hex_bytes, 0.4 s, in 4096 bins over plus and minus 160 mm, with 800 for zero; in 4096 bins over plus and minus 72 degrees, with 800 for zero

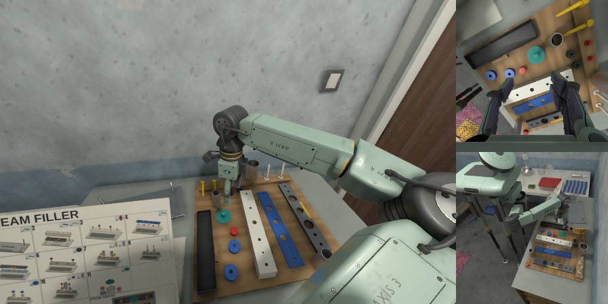R 9 397 361, 0 100 0, 27 0 96, 68. Base. Head -9 34. Camera 1361, 0 55 83, 100 0 0

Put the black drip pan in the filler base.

9FA6779F07FD806B976DD800800800800800
